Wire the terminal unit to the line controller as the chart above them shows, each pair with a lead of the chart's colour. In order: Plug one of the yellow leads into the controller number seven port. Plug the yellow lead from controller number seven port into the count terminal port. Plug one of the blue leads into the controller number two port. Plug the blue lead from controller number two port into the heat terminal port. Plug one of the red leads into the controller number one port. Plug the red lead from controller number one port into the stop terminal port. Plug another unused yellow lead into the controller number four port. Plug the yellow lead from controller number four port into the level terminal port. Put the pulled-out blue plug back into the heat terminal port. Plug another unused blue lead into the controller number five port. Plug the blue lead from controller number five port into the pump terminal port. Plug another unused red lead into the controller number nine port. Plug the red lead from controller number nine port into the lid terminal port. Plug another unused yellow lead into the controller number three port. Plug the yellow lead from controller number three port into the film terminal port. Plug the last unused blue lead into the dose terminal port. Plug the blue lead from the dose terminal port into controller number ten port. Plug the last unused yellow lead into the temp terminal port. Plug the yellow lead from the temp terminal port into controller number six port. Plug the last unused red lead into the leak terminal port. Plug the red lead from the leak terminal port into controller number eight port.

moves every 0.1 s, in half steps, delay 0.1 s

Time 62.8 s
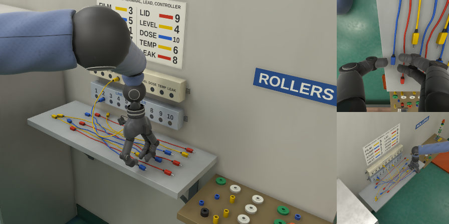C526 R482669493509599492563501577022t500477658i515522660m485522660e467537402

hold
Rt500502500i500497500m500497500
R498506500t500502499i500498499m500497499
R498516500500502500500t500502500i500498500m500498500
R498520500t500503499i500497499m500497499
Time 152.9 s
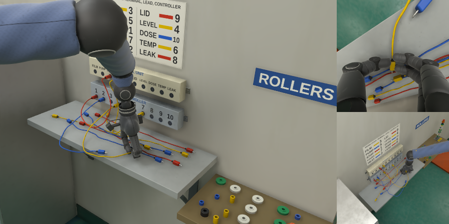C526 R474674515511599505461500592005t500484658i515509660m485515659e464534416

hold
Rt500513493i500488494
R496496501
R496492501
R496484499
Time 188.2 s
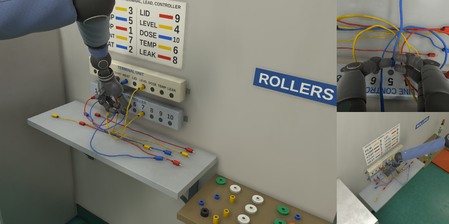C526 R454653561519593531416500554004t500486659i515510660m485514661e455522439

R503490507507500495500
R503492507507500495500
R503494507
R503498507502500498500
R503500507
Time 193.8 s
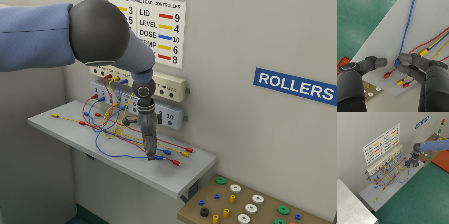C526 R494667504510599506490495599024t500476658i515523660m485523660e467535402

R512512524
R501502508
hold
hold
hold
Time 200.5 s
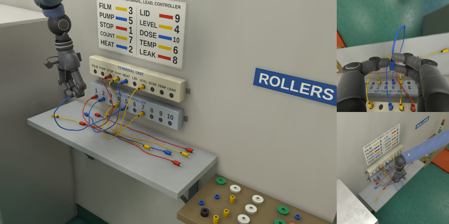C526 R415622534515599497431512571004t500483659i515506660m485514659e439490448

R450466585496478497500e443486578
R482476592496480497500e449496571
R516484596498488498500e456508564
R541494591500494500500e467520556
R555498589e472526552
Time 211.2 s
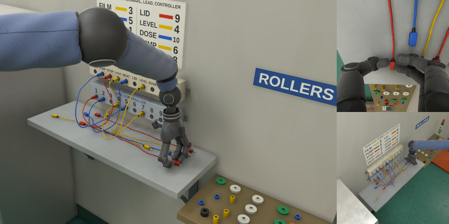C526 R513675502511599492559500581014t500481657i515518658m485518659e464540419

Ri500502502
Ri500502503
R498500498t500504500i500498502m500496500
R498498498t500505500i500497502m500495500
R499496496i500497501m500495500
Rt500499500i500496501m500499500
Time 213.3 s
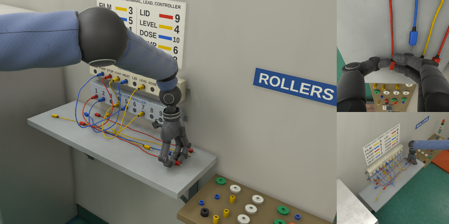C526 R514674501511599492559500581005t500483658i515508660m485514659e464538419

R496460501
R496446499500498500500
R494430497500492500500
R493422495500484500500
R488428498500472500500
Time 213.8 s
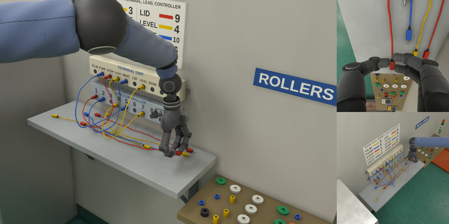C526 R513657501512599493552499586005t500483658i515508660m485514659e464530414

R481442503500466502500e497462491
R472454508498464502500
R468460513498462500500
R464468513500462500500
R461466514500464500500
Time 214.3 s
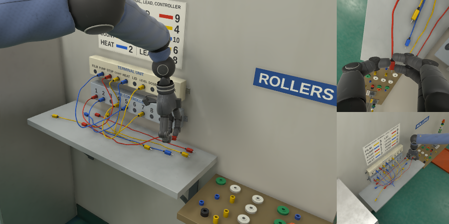C526 R507647504513599497522500597005t500483658i515508660m485514659e464520410

R457472514500464502500
R457478518500464502500e495484503
R458486520500464500500e495484505
R458492522500462500500e500502502
R458496522500462502500e506526499
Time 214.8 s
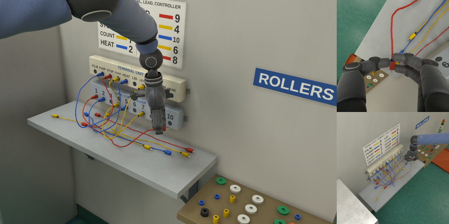C526 R496643508513599501488500599005t500483658i515508660m485514659e463515409

R460502520500464502500
R462508521500464500500
R464512525500464500500
R465516527500464500500
R469518528502462500500
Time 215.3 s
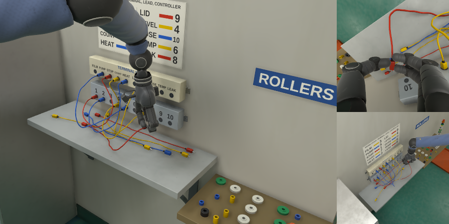C526 R486646515511599505455500589005t500483658i515508660m485514659e463517411

R475520529500462500500e496508526
R483518530500464500500e495508532
R493512535500464500500e493504533
R504508537500464500500e495514534
R518504541500466500500e499534532
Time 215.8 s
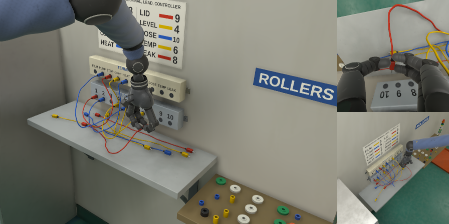C526 R484651524508599508427500568005t500484658i515508660m485514659e461518418

R527504545502470500500e498538538
R528506543502480500500e493530543
R522504538500490500500
R511502522
hold
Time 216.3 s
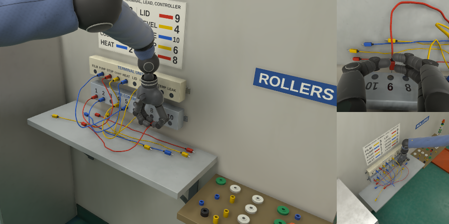C526 R490654534506599509417500555005t500484658i515508660m485514659e460524428

hold
hold
hold
R498496502500500498500
R499496504
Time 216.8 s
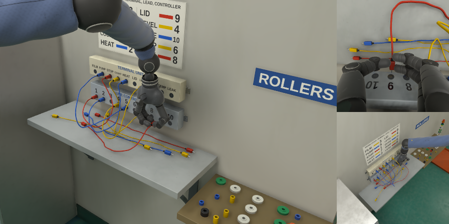C526 R491653534506599510417500556005t500484658i515508660m485514659e460524427

R501494506
R503494507
R505494509
R503494509500500502500
R503496509
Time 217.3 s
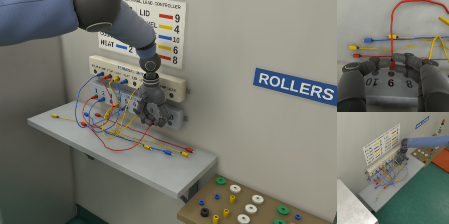C526 R492653536506599510417500555005t500483658i515508660m485514659e459524430

R503500507
R503502507
R503500507
R503498509
R503496509
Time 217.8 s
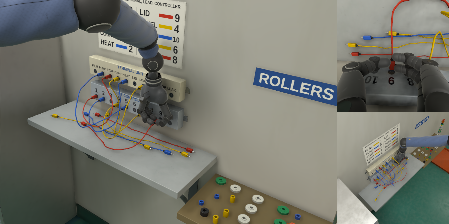C526 R494654538505599510417499556005t500483658i515508660m485514659e458525432

R502494510
R504496511
R504496511
R506494513500500498500
R508494515
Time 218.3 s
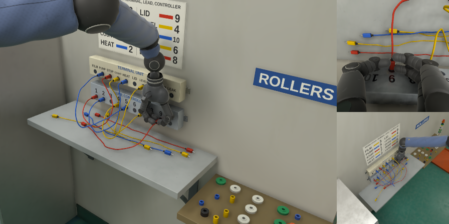C526 R495653540506599509417500556005t500483658i515508659m485514659e458526435

R508496515
R509496518
R498496500
hold
hold
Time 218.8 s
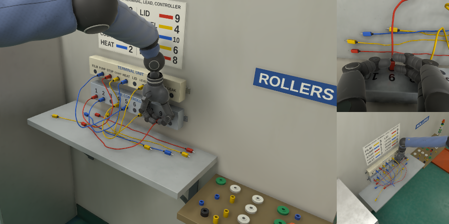C526 R495654540506599510417500555004t500484658i515508659m485513659e458526435

hold
hold
hold
R497496504t500512493i500490495m500491496
R498496502500500500500t500506496i500498497m500497498
Rt500497500i500509500m500505501
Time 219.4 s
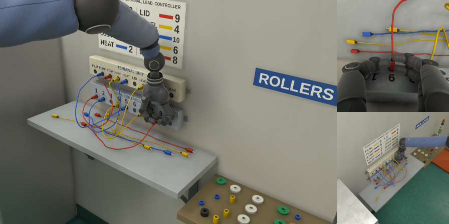C526 R495654540506599510417500555005t500483658i515508659m485514659e458526434

Rt500493501i500512500m500508501
R496496501t500492501i500514501m500509501
Ri500508501m500509501
R496494501t500498500m500508502
R494490497
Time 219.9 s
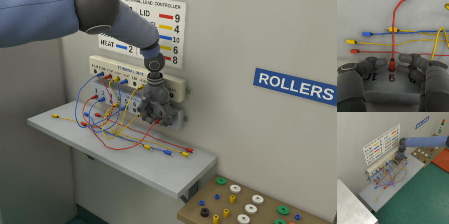C526 R495654540506599510417500555024t500475659i515522660m485523660e458526434

R484480483500498500500t500501500
R471472463500496500500m500501501
R457472441502490498500m500498500
R447474425502482498500m500497499e519472416
R442476420502476498500
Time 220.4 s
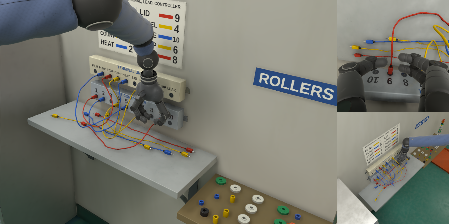C526 R487648528507599512413500549024t500476659i515522660m485524660e462520419

R437480421502472498500
R428488430502470500500m500499500
R417492445504468501500e508492432
R408500468504468501500e504496460
R402504491504470501500e500498488
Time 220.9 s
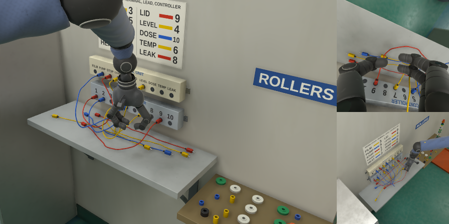C526 R467646513504598517403500523023t500476659i515522660m485522660e464515398

R399510513504470501500
R399512525504472501500
R401514527504474501500
R403516527504474501500e498512536
R403514527504472501500e496508542
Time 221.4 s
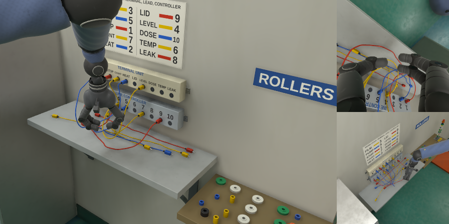C526 R438650519499598522400500494023t500476659i515522660m485522660e464517405

R403514527504472501500e495510544
R401514527504474503500e495514544
R401514527504474503500e493512547
R402514529506474501500
R402514529506472501500
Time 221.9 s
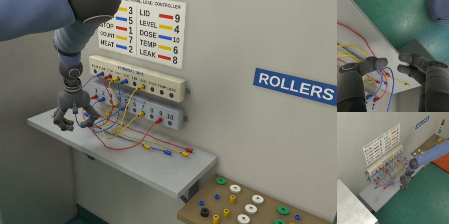C526 R415654526494597524404501472023t500476659i515522660m485522660e461518419

R403514527504472503500
R403514527504474503500e485516558
R402514529504476503500e482518562
R408518534504476503500e483520560
R438530547504484503500e480532562
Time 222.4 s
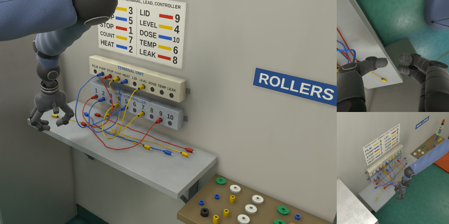C526 R389659534486596524414500450023t500476659i515522660m485522660e456522436

R473538557
R500536553
R518526541
R526516530
R527508524
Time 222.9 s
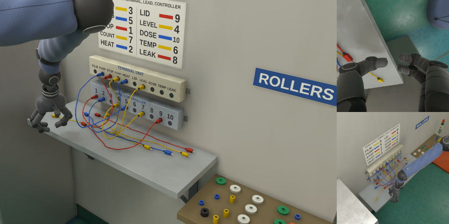C526 R389668546484596524415500448023t500476659i515522660m485522660e453530446

R532504529e497506508
R539506534e494508513
R536506532500498500500e496508510
R529504525
R514500512
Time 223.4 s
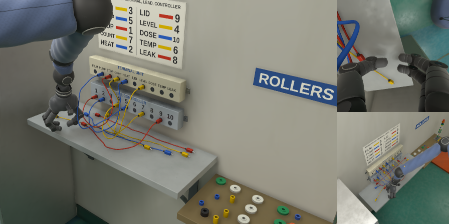C526 R398670554484596524415499447023t500476659i515522660m485522660e452531448

hold
R496498499
hold
hold
hold
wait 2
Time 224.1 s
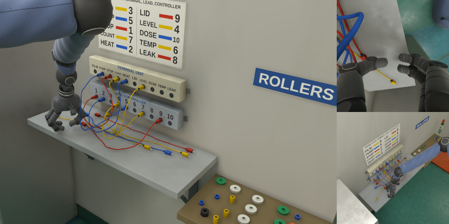C526 R399670555484596525415499447023t500476659i515522660m485522660e452531448

hold
R509498505
R524498514
R537498520
R545498525
R545498533
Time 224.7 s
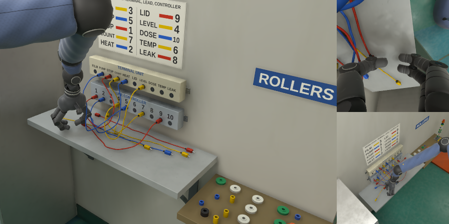C526 R408671560484596524415499447023t500476659i515522660m485522660e452532449

R541496539e488506522
R531496535e489500521
R520496525
R510496512
R503496505
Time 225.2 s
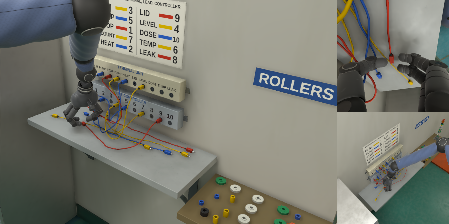C526 R415670566484596524415499447023t500476659i515522660m485522660e450532452

hold
Rt500500499
R496498499
hold
hold
hold
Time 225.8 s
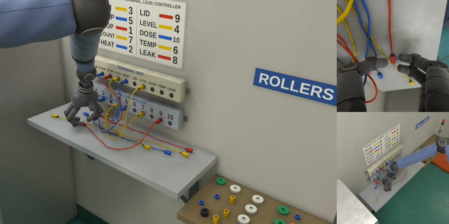C526 R415670566484596525415499447023t500477658i515522660m485522660e450532452

R498498500i500499500m500499500
R498506500497502504500t500501500
R498514498495502507500t500504499i500497499m500497499
R498518498495502505500t500501500i500499500m500499500
R498514500t500503499i500497499m500497499
Rt500499501i500500501m500500501
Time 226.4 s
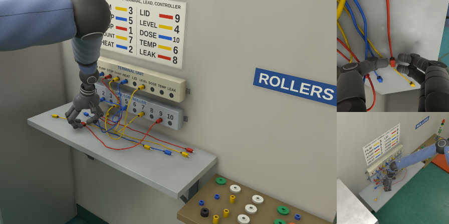C526 R415674566481596522415495448018t500479657i515520659m485520659e450535453

hold
Rt500498502
Rt500498502i500502501
R498500500t500503501i500497501m500495500
Rt500506500i500496501
Ri500495500m500494499
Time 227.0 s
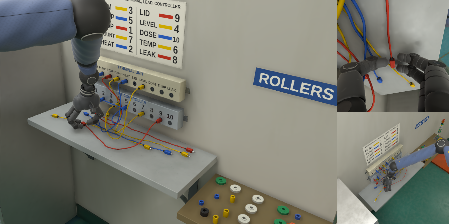C526 R415674566481596522415495448016t500480659i515518660m485518660e450535454

Rt500505499i500495500m500495499
Rt500499500i500495501m500499500
Ri500496501
Ri500496501m500501500
Ri500495501
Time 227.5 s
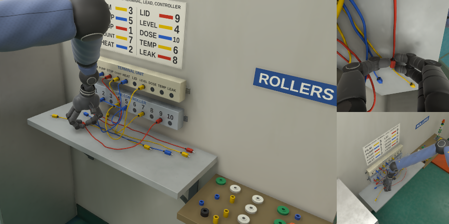C526 R415674566481596522415495448008t500482659i515511660m485515660e450536454

Ri500495500
Ri500495500
Rt500506497i500498498m500496498
Rt500511494i500494496m500492496
Rt500515491i500491494m500488494
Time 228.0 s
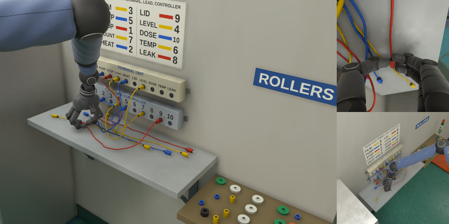C526 R415674566481596522415495448006t500483659i515508659m485515660e450536454

Rt500513493
Rt500513493
hold
R496500501t500514492
hold
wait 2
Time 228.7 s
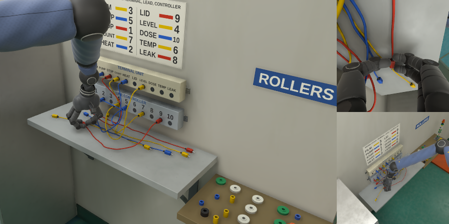C526 R415674566481596522415495448004t500484658i515508659m485513659e450536454

R494490497
R491480493
R480478483t500512493i500490495m500491496
R468482471t500510495i500492496m500493497
R454484456e512494478
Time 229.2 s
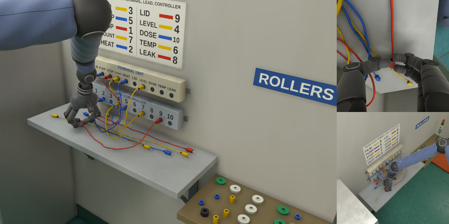C526 R411671562481596522415495448004t500484659i515509660m485513660e451533451

R444484443m500492496e515490470
R436482431500502502500e515490466
R435476423500506500500e519486456
R448464419500512500500t500511494i500491495e520480448
R468454418498518500500t500512493i500490495m500491495e521474441
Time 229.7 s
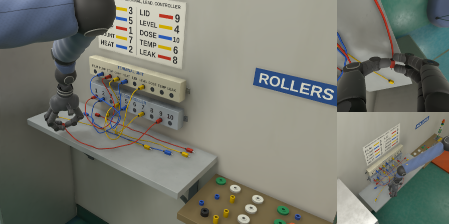C526 R396665544483595524412496453004t500484659i515509660m485513660e456528439

R506448432498526498500t500513492i500489494m500490495e520470436
R544446450499534496500t500514491i500488493m500489494e518466434
R566444464499536496500
R573444471499536496500
R573446471497536495500
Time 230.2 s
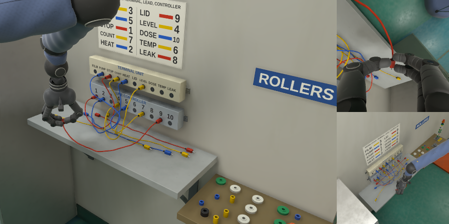C526 R408651530494596528402499481004t500485659i515509660m485513660e461519422

R573446471497536495500e506466450
R571446473499536496500e503466452
R573444475499538494500e500468458
R575446475497538493500e500472462
R573444485499536496500e496470471
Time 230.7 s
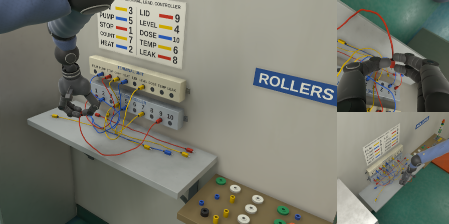C526 R429637523507596526401503516004t500485659i515509660m485513660e461510409

R571444511499534496500e492472499
R567444537497532495500e488476528
R562446560497530495500e482476554
R555450573497526495500e477478567
R553458579497524495500e476486575
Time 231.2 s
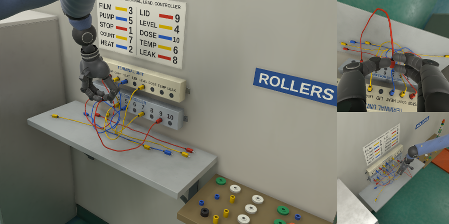C526 R449622535517596520411506545004t500485659i515509660m485513660e457502416

R553466579499522496500t500513492i500489494m500490495e476496575
R548486572499516496500t500514491i500488493m500489494e481510572
R541508563501508496500e484518566
R531520549500504498500
R521520536
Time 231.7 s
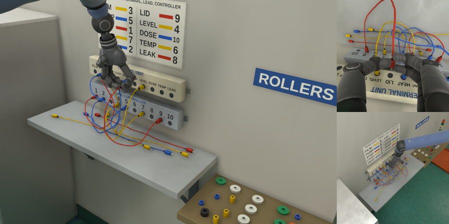C526 R461622551520596517416508554004t500485659i515509660m485513660e452503434

R509512518
Rt500511494i500490495m500491496
Rt500510494i500491495m500492496
hold
R496498501500500498500
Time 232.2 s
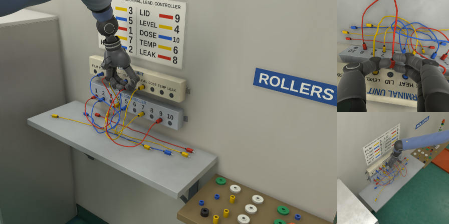C526 R462624554521596518416508554004t500484659i515509660m485513660e452505436

hold
R498496502
R501494504502496498500
R505492507
R505492505502496498500
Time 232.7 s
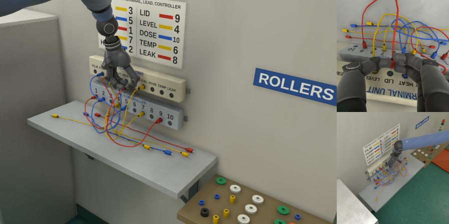C526 R463623555522596519415509553004t500484659i515509660m485513660e452505436

R505490507502494498500
R503492507502494498500
R503494507
R503500507
R503502509
